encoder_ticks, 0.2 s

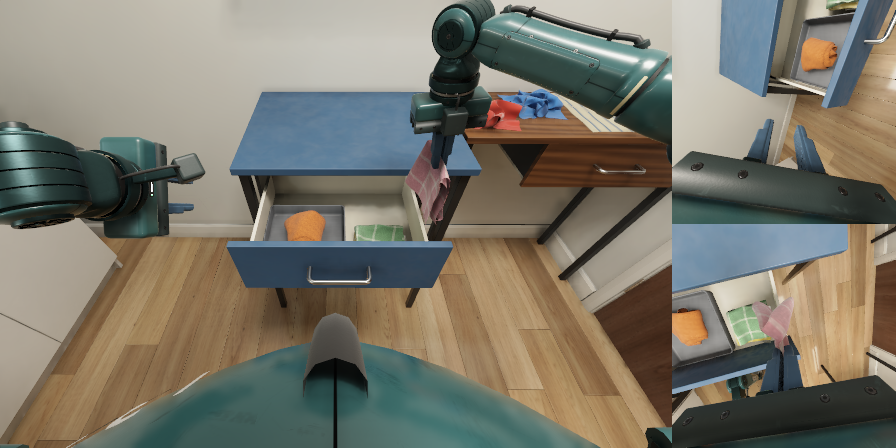R joints 94 31 -87 78 87 -101 -134, 543 -193 284, 0 -12 -99, 0 -99 12, 3. L joints 86 71 -82 144 49 -80 -15, 426 232 307, 71 -2 -70, -70 0 -71, 30. Torso joints 290. Base. Head 0 48. Camera 108 0 591, 67 0 -74, 0 -100 0
3115,2401,1064,2933,3040,896,528,3,3027,2853,1114,3683,2609,1142,1879,30,290,0,0,2048,2047,2595

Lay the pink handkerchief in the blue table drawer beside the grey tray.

3100,2436,1054,2946,3018,905,504,4,3027,2854,1114,3683,2609,1142,1879,30,290,0,0,2048,2047,2594
